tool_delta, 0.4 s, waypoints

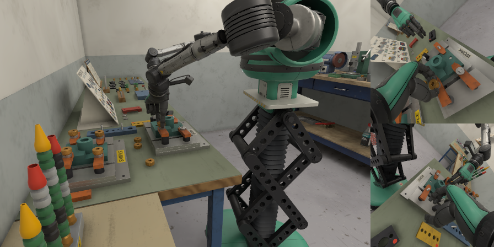R -111 250 1065, 1 100 -1, 40 -1 -92, 37, tips 15 21 124, 23 73 126, 6 73 125, -10 40 66, -22 39 60. L -93 282 810, -1 100 -1, 24 -1 -97, 22, tips 16 -27 124, 24 -64 125, 6 -65 125, -10 -43 56, -22 -41 51. Base. Camera 381, 0 33 94, 100 1 0

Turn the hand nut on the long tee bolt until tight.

R500500501500500500501t500500500i500500500m500500500r500500500l501501499 L502500501500500585485t500488497i499507498m500503499r500501500l500500500 B500500500
